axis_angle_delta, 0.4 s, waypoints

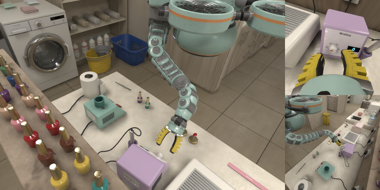R 231 572 84, 47 67 -58, 88 -38 28, 43. Camera 354 1017 732, -3 -76 -65, -100 0 5

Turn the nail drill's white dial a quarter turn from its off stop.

position: 1.9 2.6 -2.0; rotation: 0.91 0.31 0.28 0.2; gripper: 4.2
